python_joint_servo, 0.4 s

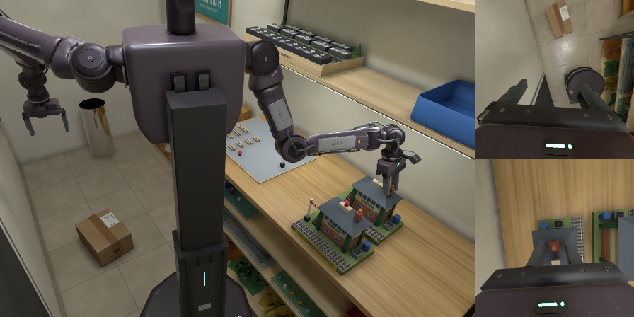R joints -18 17 96 77 18 -89 49, -135 -704 169, -30 -10 -95, -31 95 0, 40. L joints -49 121 12 95 -48 17 118, 436 461 243, 0 0 -100, 0 -100 0, 110. Torso joints 930. Base. Camera -808 142 941, 76 -28 -59, -31 -95 5
right.servo_j([-0.314, 0.295, 1.683, 1.350, 0.306, -1.546, 0.854])
right.gripper.move(0.040)
left.servo_j([-0.850, 2.116, 0.218, 1.660, -0.839, 0.291, 2.068])
left.gripper.move(0.110)
torso.move(0.930)
base.move(0.000, 0.000, 0.000)

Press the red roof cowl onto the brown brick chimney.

right.servo_j([-0.320, 0.279, 1.645, 1.410, 0.326, -1.593, 0.871])
left.servo_j([-0.851, 2.116, 0.218, 1.659, -0.839, 0.292, 2.068])
